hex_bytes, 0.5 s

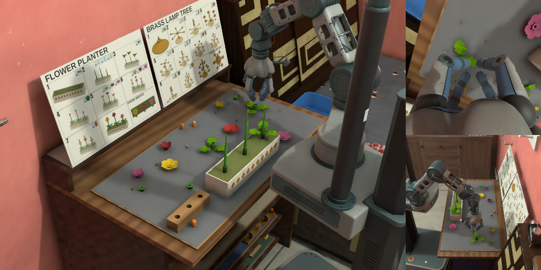R 212 991 1709, 1 100 -1, -72 0 -70, 25, tips 0 -22 157, 22 0 157, 0 22 157, -23 0 157. Camera 1089, 0 57 82, 100 -1 0

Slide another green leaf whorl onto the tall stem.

6F56EF97A80A7EF73AD87800800800800800800800800800800800800
